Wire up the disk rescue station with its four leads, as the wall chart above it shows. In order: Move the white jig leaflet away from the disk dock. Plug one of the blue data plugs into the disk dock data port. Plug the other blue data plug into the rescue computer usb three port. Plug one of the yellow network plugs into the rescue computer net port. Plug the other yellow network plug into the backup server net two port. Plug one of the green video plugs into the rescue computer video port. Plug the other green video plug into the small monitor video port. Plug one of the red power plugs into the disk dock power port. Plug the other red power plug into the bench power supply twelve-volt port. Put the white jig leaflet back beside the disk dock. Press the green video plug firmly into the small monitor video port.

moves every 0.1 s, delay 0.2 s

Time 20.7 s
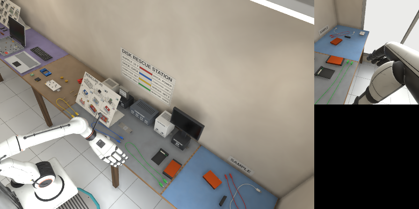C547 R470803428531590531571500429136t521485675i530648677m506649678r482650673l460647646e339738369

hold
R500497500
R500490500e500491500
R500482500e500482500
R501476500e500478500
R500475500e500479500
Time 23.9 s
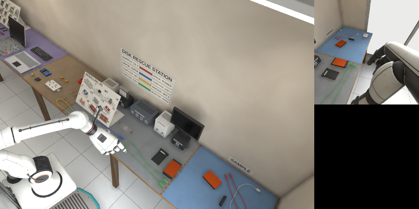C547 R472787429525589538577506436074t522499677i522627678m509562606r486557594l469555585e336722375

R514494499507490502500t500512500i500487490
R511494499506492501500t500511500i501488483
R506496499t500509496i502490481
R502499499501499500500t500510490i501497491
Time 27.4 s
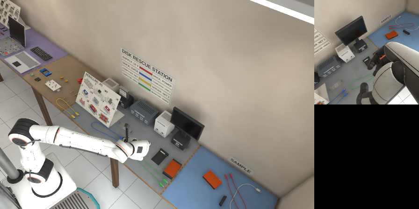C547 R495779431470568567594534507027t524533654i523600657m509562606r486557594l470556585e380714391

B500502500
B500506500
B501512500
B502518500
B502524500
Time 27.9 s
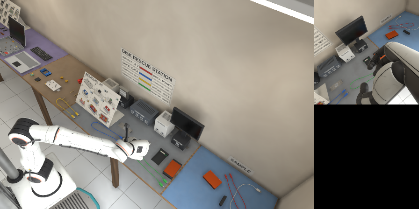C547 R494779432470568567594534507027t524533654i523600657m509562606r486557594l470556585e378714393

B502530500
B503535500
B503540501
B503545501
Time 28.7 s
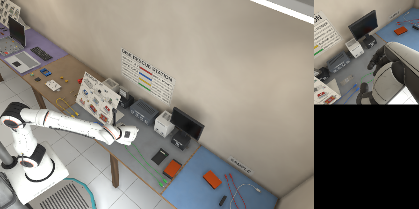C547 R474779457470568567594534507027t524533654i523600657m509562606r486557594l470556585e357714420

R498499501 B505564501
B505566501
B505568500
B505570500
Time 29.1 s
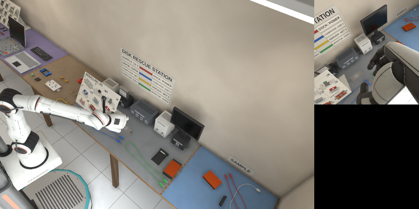C547 R457779479470568567594534507027t524533654i523600657m509562606r486557594l470556585e340714442

B505573501
B506573501
B506574500
B506572500
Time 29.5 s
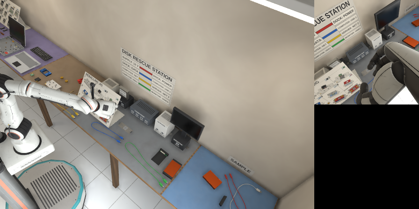C547 R438779503470568567594534508027t524533654i523600657m509562606r486557594l470556585e320714467

B505570501
B505572501
B505569500
B505566500
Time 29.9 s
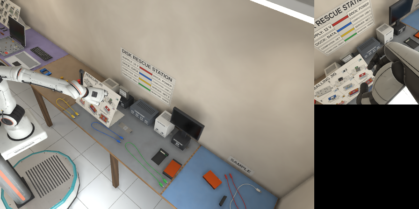C547 R418780529470568566594534508027t524533654i523600657m509562606r486557594l470556585e300714492

B505565500
B505562501
B505559501
B504555500
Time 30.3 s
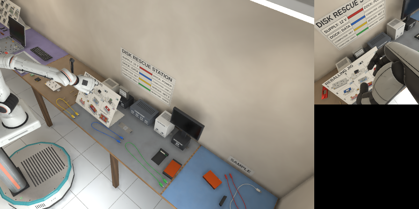C547 R399779552470569566594534508027t524533654i523600657m509562606r486557594l470556585e282714514

B504550500
B503545500
B503541500
B503537500
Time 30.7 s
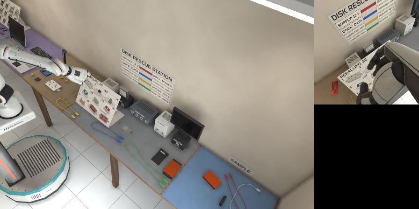C547 R385779571470569566594534508027t524533654i523600657m509562606r486557594l470556585e268714532

B503531501
B502525501
B501520500
B501514500
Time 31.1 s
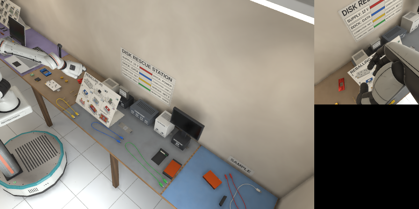C547 R375779583470569566594534508027t524533654i523600657m509562606r486557594l470556585e259714543

B501508500
hold
hold
hold
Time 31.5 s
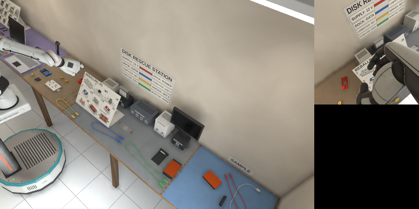C547 R372779587470569566594534508027t524533654i523600657m509562606r486557594l470556585e257714546

hold
hold
R503502501499498499500
R508505502497496498500
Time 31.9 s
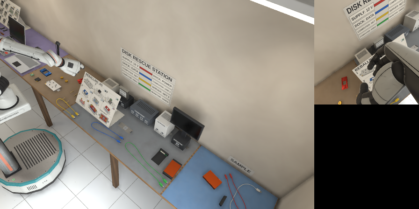C547 R372779587470569566594534508027t524533654i523600657m509562606r486557594l470556585e257714546

R516509504494492497500
R522513505492489495500
R526516506491488494500
R527516507490487494500
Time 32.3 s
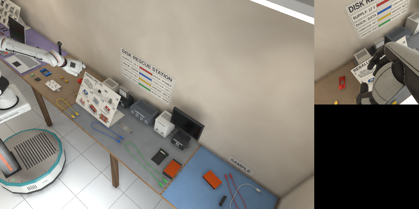C547 R377783588467574559594531514027t524533654i523600657m509562606r486557594l470556585e266715546

R526516507490487494500
R526517507491487493500
R526517506491487493500
R527517507490487493500
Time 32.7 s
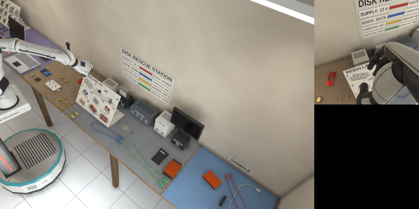C547 R389791590463584540592527529027t524533654i523600657m509562606r486557594l470556585e281720548

R527517507490487492500
R525517507490487493500
R525517506490487493500
R525517507491487493500
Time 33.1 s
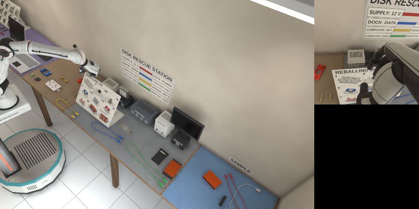C547 R401799591465592519586523545027t524533654i523600657m509562606r486557594l470556585e295727552

R525517506491486492500
R524517506491487493500
R523516506491488493500
R521515506491489494500
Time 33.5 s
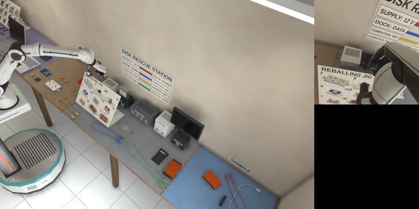C547 R413808593473596498577523559027t524533654i523600657m509562606r486557594l470556585e307736556

R515510504494492495500
R509507503496494496500
R503502500
hold
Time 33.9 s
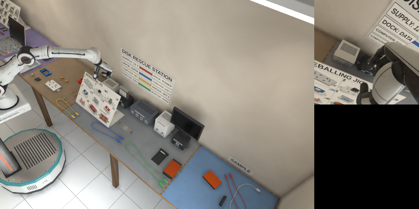C547 R422814595481597484569525567027t524533654i523600657m509562606r486557594l470556585e313743560

hold
hold
R499504498
R500509495
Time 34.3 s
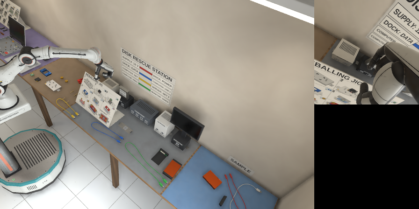C547 R423814595482597483569525568027t524533654i523600657m509562606r486557594l470556585e313743560

R499517492500501500500
R498523491500502500500
R496526492
R495524495
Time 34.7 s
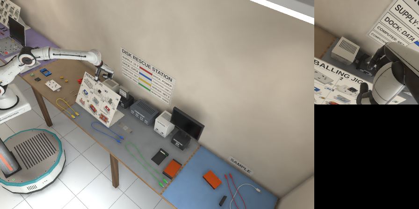C547 R423820593482597483570525567027t524533654i523600657m509562606r486557594l470556585e313743559

R495519497
R496512497
R497505498
hold
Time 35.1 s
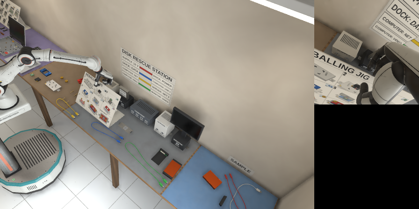C547 R421830590481597483570525567027t524533654i523600657m509562606r486557594l470556585e313742558

hold
Rt501508500i501495499
hold
Ri501495500
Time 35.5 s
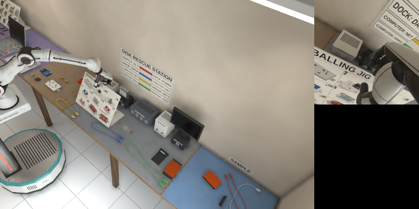C547 R421831590482597483570525567027t524533654i523600657m509562605r486557594l470556585e312742558

Ri500496500
Ri500496500
Rt500501500i501495500
Rt500502500i501495500
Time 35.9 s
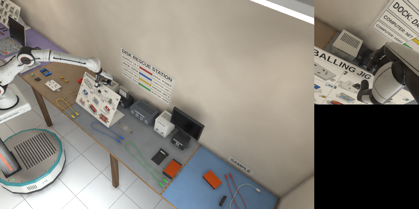C547 R421831590482597483570525567015t525541654i524593656m509562605r486557594l470556585e312742558

Rt500503500i501495500
Rt500503500i500495500
Rt500503500i500495500
Rt500503500i500495500
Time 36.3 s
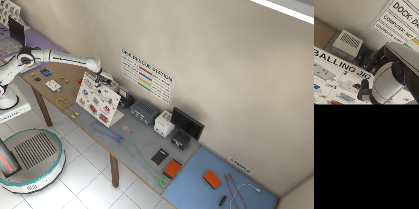C547 R421831590482597483570525567010t525543654i525587656m509562605r486557594l470556585e312742558

Rt500504500i501495500
Rt500504500i501495500
Rt500504500i501495500
Rt500504500i500495500
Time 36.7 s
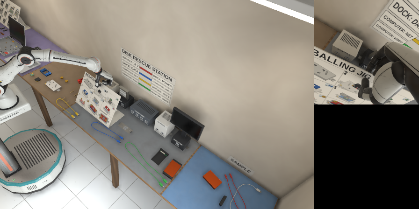C547 R421831590482597483570525567003t525547655i526581657m509562605r486557594l470556585e312742558

Rt500504500i500495500
Rt500504500
Rt500504500
Rt500505497i501495497m499500500r500500499l501500499
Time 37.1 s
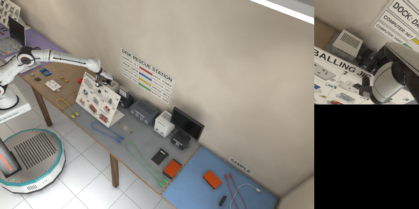C547 R421831590482597483570525567000t525552655i526575657m509562605r486557594l470556585e312742558

Rt502515492i503485491m500500496r500500496l501500496
Rt503524486i505477484m500500495
R499500500t504526484i505476482m500500495r500500496l501501496
Rt504527484i505475482m500500496r500500496l501501496
R497498498m500500496r500500496
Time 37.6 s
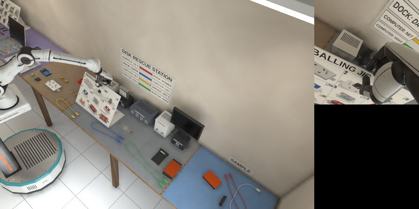C547 R421831590482597483570525567000t525554654i527573656m509562600r486557590l470556581e312742558

R494494494m500500496r500501496l500501497
R489490488m500500496r500501496l500501497
R485486484t504527484m500500496r500501496l500501497
R483483481m500500496r500501496l500501497
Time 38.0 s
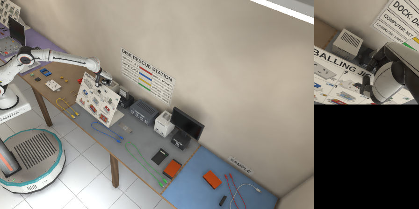C547 R419830588481597482570526566000t525554654i527573656m509562595r486558585l470557577e310740557

R483481481
R484477482m500502498r499502498l500501498
R485472484500500500500
R487468487
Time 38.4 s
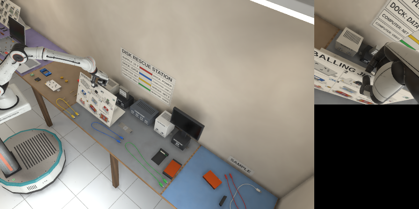C547 R414824581482597483570524567000t525554654i527573656m509562591r486558581l469559573e304734554

R489466489m500500499r500502499
R491468491
R493476494
R496485497
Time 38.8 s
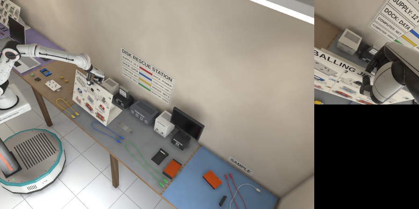C547 R408810574483597484571524567000t524554655i527573656m509564589r486561580l469559572e296728551

hold
R499497499
hold
hold
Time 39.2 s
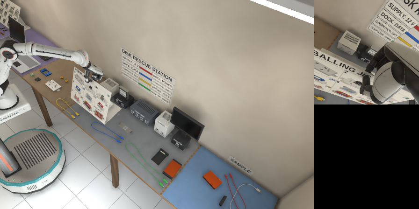C547 R407805573483597483570524567000t524554655i527573656m509564589r486561579l469559572e295727550

R498498500
hold
hold
R498498500
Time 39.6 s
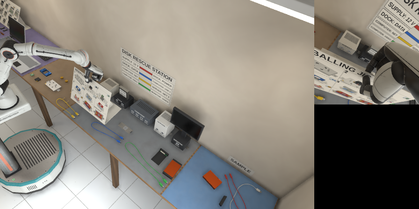C547 R407805573482597483570524567000t524554655i527573656m509564589r486561579l469559572e295727550

hold
hold
R493498506
R487498513
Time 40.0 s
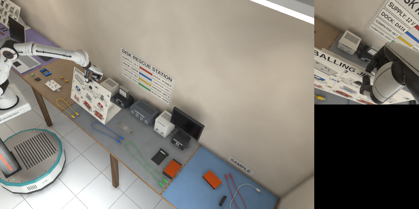C547 R407805573482597483570524567000t524554655i527573656m509564589r486561579l469559572e295727550

R478498525
R471498534
R466498540
R464498542
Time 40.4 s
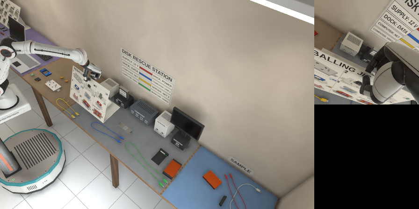C547 R400806581482597483570524567000t524554655i527573656m509564589r486561579l469559572e288723553

R464498542
R464499542t505527483i505476483
R463499543
R463499543
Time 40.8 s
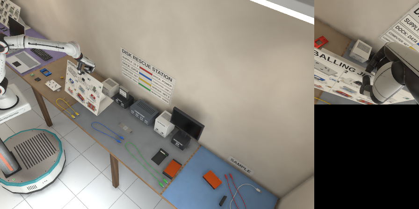C547 R385806599483597483571524567000t524554654i527573656m509564589r486561579l469559572e276719556

R465498542
R465499542
R465500543
R465500543
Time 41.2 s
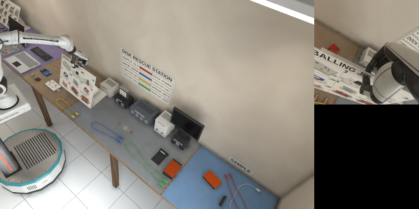C547 R369806618483597483571524567000t525554655i527573656m509564589r486561579l469559572e268716558

R466500544
R468500544
R469500543
R469501544
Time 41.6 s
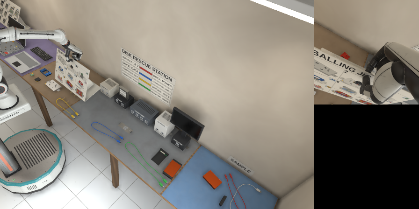C547 R354807637483597482571525566000t525554655i527573656m509564589r486561579l469559572e264716561

R470502544
R470502545
R470502546
R472502545
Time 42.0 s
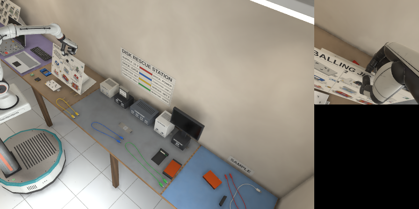C547 R340808657483597482571525566000t525554655i527573656m509564589r486561579l469559572e264717567

R473502546
R473503546
R473503546
R473503547
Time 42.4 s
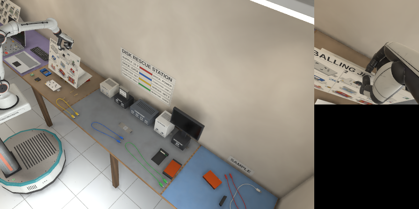C547 R327810678483597482570525566000t525554655i527573656m509564589r486561579l469559572e266721578

R473503546
R475503544501499501500
R479503538
R483505530
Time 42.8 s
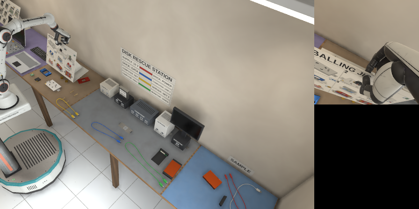C547 R315812699483597482570525567000t525554655i527573656m509564589r486561579l469559572e266728592

R488509520
R494514511
R498518505
R501519502
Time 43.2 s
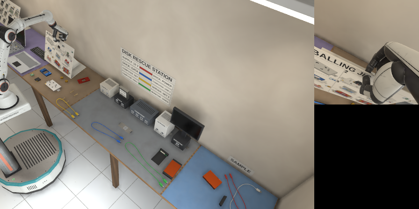C547 R308816711483597482570525567000t525554655i527573656m509564589r486561579l469559572e266733600

R504519503
R508518506
R511512511
R513509513
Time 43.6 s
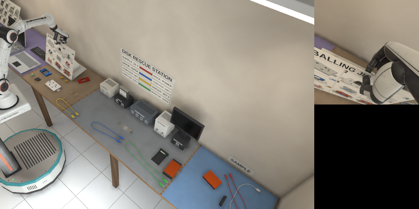C547 R309825714482597482570525567000t525554655i527573656m509564589r486561579l469559572e267736603

R512509512
R510508509
R508506507
R506504505
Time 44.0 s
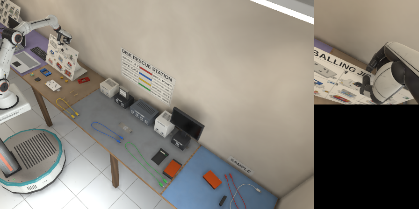C547 R314829720482597482570526567000t524554654i527573656m509564589r486561579l469559572e271743610

R504503502
hold
hold
hold
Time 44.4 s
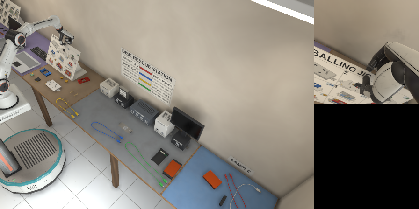C547 R316831723481597482570526567000t524554654i527573657m509564589r486561579l469559572e272746612

R500498499500500500500
hold
hold
R500498498
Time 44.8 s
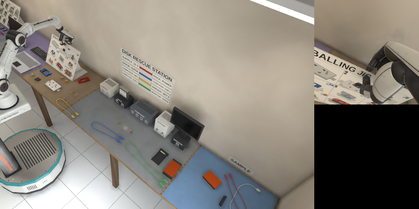C547 R316831723481596481570527566000t524554654i527573657m509564589r486561579l469559572e272747613

R500498498500500500500
hold
hold
Rt506528483i505476483
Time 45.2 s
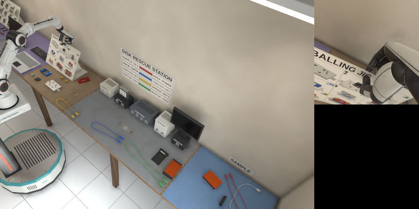C547 R316830722480596480570528565000t524554654i527573657m509564589r486561579l469559572e272748613

hold
R500499499t503515492i502487492
Rt500499500i500499500
Ri499500500
Rt499498500i497501500
Rt499498500i499502500
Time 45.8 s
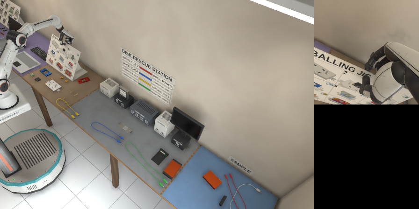C547 R316830722480596480570528566000t525553654i528574657m509564589r486561579l469559572e272748613

Rt500497500i500503500r501500500l499500500
Rt500492500i499512499m500499506r501498505l500498504
Rt500487500i498519498m500499508r500498505
Rt499485500i497521498m500500508r499497509l502498508
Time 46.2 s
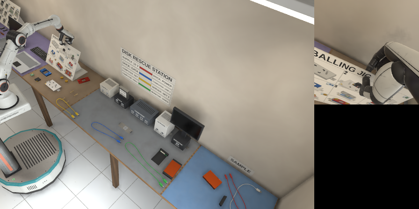C547 R316831723481596480570527566000t524550655i527578657m509564589r487561580l468559572e272747613

Rt499491500i498510500m500500509r499498507l501500505
Rt500498500i499501501m500499508r499500505l500500503
Rt500502500r500500503l500500502
Rr500500503l500500502
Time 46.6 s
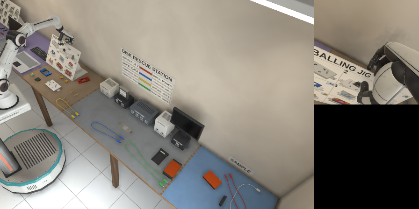C547 R316830722481596481570527566024t523535654i524598656m509562601r486557590l469557580e272747613

Rm499500502l501500502
Rr500499502l501500502
Rl501499501
Rl500499501
Rm500501501l500499501
R500498498502500500500
R502494498506501501500
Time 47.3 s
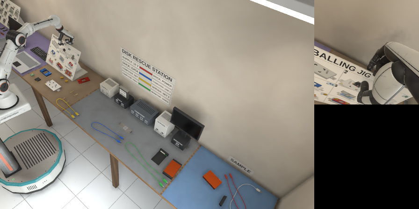C547 R316830722481596481570527566020t524537654i524596657m508561605r486557594l469556584e272747613

R504486498510502502500m500501502
R506478498512504504500m500500501
R507474496514507506500m501500500
R509473492515508508500m500500499
